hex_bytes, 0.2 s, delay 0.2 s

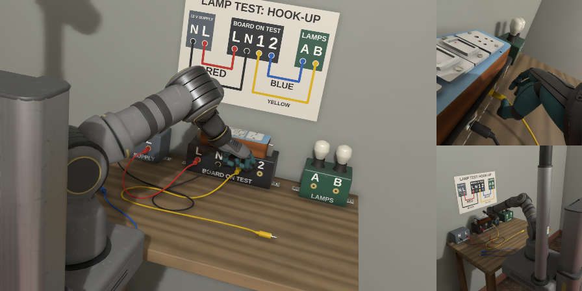R 128 541 1281, 9 90 42, 96 3 -27, 14, tips 14 21 91, 14 58 91, 5 37 60. Base. Camera 596, 5 35 93, 99 -13 0

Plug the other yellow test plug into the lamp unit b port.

8018007F8800800800D26800800800800800800800800800800800800
